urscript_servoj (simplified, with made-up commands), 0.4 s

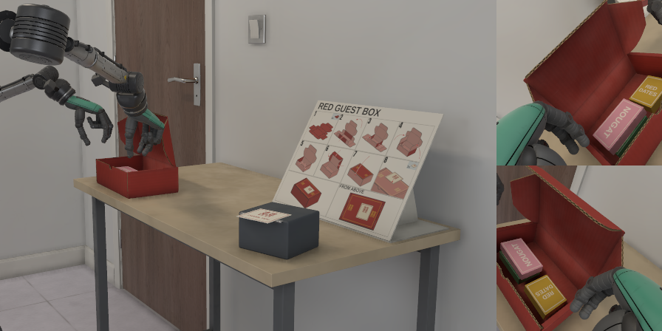R joints 103 67 -113 112 87 -32 21, 494 -166 880, -10 25 -96, 88 47 3, 32, tips 14 24 124, 23 70 125, 7 70 125, -10 40 65, -22 39 59. L joints 29 45 -35 126 32 -68 32, 479 107 876, 12 -11 -99, -92 36 -15, 31, tips 14 -24 125, 24 -70 126, 6 -70 125, -10 -41 65, -21 -38 58. Torso joints 240. Base. Camera -123 -1704 1146, 52 84 -18, 85 -52 1
right: servoj([1.7988, 1.1619, -1.9717, 1.9508, 1.5237, -0.5498, 0.3722])
right: rq_move(171)
right: set_thumb([0.014, 0.024, 0.124])
right: set_index([0.023, 0.070, 0.125])
right: set_middle([0.007, 0.070, 0.125])
right: set_ring([-0.010, 0.040, 0.065])
right: set_little([-0.022, 0.039, 0.059])
left: servoj([0.5099, 0.7787, -0.6180, 2.1909, 0.5542, -1.1801, 0.5544])
left: rq_move(174)
left: set_thumb([0.014, -0.024, 0.125])
left: set_index([0.024, -0.070, 0.126])
left: set_middle([0.006, -0.070, 0.125])
left: set_ring([-0.010, -0.041, 0.065])
left: set_little([-0.021, -0.038, 0.058])
set_torso([0.240])
set_base([0.000, 0.000, 0.0000])

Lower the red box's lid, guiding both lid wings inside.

right: servoj([1.8550, 1.2244, -1.9906, 1.9942, 1.4156, -0.6137, 0.9355])
right: set_thumb([0.015, 0.024, 0.124])
right: set_little([-0.022, 0.040, 0.059])
left: servoj([0.4459, 0.6873, -0.5347, 2.2492, 0.3792, -1.3666, 0.9817])
left: rq_move(173)
left: set_thumb([0.015, -0.024, 0.125])
left: set_ring([-0.010, -0.041, 0.066])
left: set_little([-0.021, -0.039, 0.059])
set_base([0.000, 0.000, -0.0001])
